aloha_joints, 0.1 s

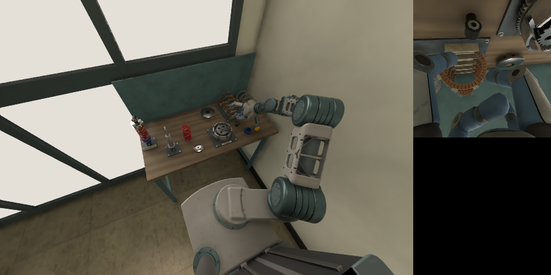R joints 114 -78 44 92 -37 8 -69, 545 -314 122, 72 20 -67, 38 69 62, 107, tips 0 -64 157, 22 0 158, 0 62 158, 24 0 98. Torso joints 574. Base. Camera 8 134 751, 54 -23 -81, -39 -92 0
[1.995, -1.357, 0.761, 1.606, -0.640, 0.142, -1.202, 0.67, 0.000, -0.064, 0.157, 0.022, 0.000, 0.158, 0.000, 0.062, 0.158, 0.024, 0.000, 0.098, 0.574, 0.000, 0.000, 0.000]

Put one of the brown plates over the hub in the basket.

[1.976, -1.279, 0.900, 1.462, -0.723, 0.172, -1.582, 0.67, 0.000, -0.064, 0.158, 0.022, 0.000, 0.158, 0.000, 0.062, 0.158, 0.023, 0.000, 0.099, 0.573, 0.000, 0.000, 0.000]
